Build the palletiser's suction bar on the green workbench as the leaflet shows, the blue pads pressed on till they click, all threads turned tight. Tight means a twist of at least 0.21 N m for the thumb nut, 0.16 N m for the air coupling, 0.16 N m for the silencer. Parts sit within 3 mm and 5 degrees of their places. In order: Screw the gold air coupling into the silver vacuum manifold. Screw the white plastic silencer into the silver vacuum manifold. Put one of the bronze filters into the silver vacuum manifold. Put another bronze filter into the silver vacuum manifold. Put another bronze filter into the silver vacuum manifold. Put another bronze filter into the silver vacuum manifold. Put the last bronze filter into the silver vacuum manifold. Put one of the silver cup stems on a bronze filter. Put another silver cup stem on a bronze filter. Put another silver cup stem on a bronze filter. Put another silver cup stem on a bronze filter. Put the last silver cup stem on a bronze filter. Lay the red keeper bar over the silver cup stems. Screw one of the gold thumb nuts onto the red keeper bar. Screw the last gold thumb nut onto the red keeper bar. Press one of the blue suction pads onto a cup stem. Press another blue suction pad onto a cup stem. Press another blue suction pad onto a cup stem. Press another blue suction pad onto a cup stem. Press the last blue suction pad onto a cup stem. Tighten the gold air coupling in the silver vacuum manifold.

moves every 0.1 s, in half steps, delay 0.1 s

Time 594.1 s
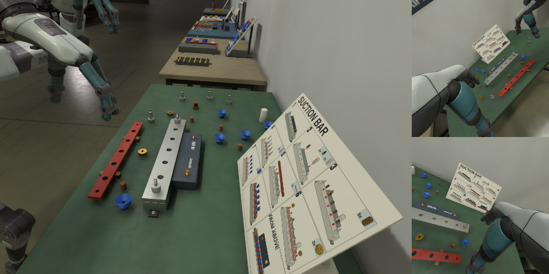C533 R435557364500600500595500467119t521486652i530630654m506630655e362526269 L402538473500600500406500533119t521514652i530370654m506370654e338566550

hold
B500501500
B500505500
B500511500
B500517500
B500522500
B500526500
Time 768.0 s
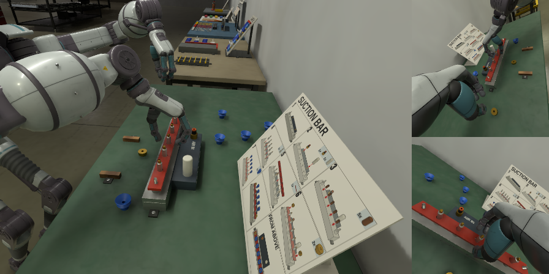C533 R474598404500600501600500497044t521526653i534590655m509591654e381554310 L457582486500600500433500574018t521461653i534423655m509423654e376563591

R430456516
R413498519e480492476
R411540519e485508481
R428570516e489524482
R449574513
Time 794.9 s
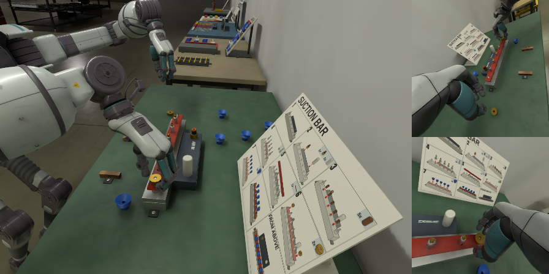C533 R472603360500600501581500442040t521527653i534589654m509587654e367562294 L457582486500600500433500574018t521461653i534423655m509423654e376563591

R502502502
R501502504i500499500
hold
Rt500501500
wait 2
R501490494500498500500 L500506500500492500500t500504500i500496500m500496500
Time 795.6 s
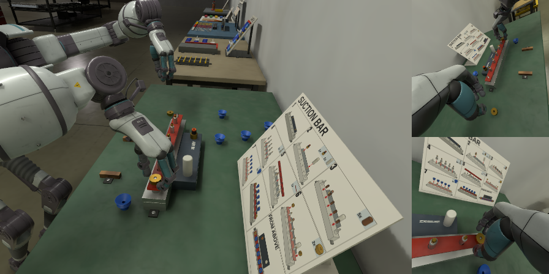C533 R472603360500600501581500442038t521529653i534587655m509587654e367562294 L457582486500600500433500574018t521461653i534423655m509423654e376563591

R500478486500494500500 L502512500500484500500t500507500i500493500m500493500
R499466473500492500500e482482487 L502518498500474500500t500510500i500490500m500490500
R499458459500490500500e470480476 L504524499500466500500t500510500i500490500m500490500
R498450445500490500500e464478473 L504532499500462498500
R499446435500488500500 L504540499500460498500
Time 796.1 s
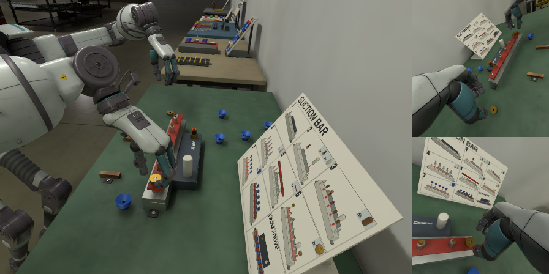C533 R472594352500600500586500448038t521529653i534587655m509587654e362558290 L458588486499600500417499555042t521473653i534411655m509411654e376564591

R499446435500488500500 L506540499500460498500
R499454439500488500500 L506542499500462500500
R499464449500490500500 L507540497500462500500
R501470460500490500500 L506542499500462500500
R501480474500490500500 L507542497500462498500
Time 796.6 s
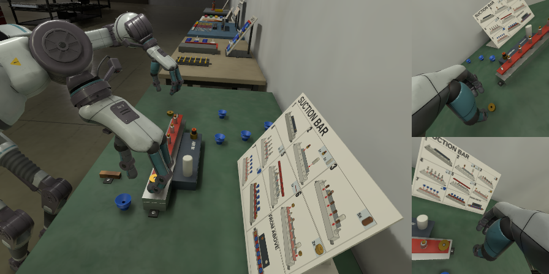C533 R472582337499600500591501458038t521529653i534587655m509587654e354555285 L459599485499600499402499522044t521474653i534410655m509410654e378565590

R499488484500492500500 L506542499502462498500
R499496492 L506540499502460500500
L506540499500460500500
L507538497500462500500e534492480
R500500500e500496500 L504536499502462500500e537490476
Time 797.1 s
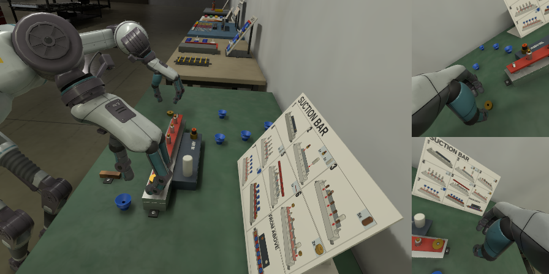C533 R471581335499600500592501461038t521529653i534587655m509587654e353555284 L461610485499600499401499486044t521474653i534410655m509410654e385564586

Re498494500 L504528499502462498500e539492474
L502522498502462498500e541496475
L502514498502468500500e535492476
L502508498502476500500
L500504500502486500500
